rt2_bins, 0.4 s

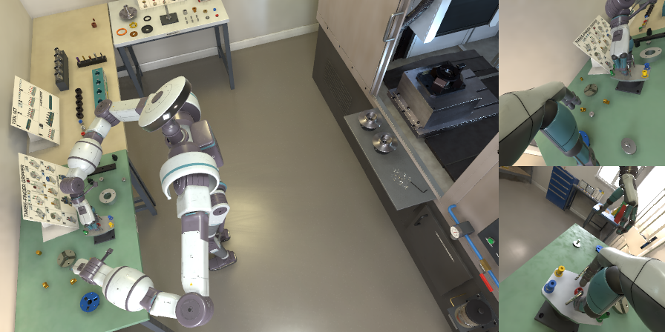R 553 30 95, 0 1 -100, -1 100 1, 14, tips 21 34 153, 23 82 155, 9 54 85. L 542 328 195, 1 0 -100, -82 57 -1, 119, tips 21 14 152, 30 -130 154, 6 -130 154. Base. Camera -76 993 1805, -11 -52 -84, -96 28 -5

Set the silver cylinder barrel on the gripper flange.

0 128 128 169 128 128 128 224 128 128 128 128 128 128 127 127 132 128 128 128 128 128 128 0 128 128 128 128 128 128 128 128 128 128 128 128
